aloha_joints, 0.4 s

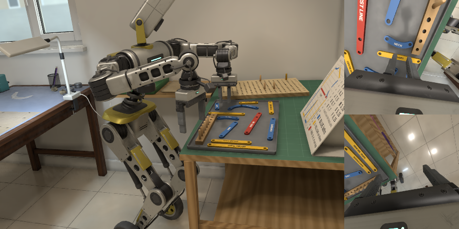R joints 90 53 -76 86 89 -104 33, 490 -310 163, 0 0 -100, 0 -100 0, 110. L joints 81 43 -81 117 -94 96 0, 380 141 89, 0 0 -100, -96 -29 0, 26. Torso joints 306. Base. Camera 1038 -1152 564, -56 75 -34, 82 57 -9
[1.421, 0.744, -1.407, 2.040, -1.641, 1.680, 0.007, 0.23, 1.568, 0.923, -1.329, 1.509, 1.553, -1.810, 0.583, 1.00, 0.306, 0.000, 0.000, 0.000]

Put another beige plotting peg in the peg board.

[1.448, 0.446, -1.448, 1.932, -1.650, 1.675, 0.198, 0.23, 1.566, 0.924, -1.329, 1.510, 1.553, -1.808, 0.584, 1.00, 0.307, 0.000, 0.000, 0.001]
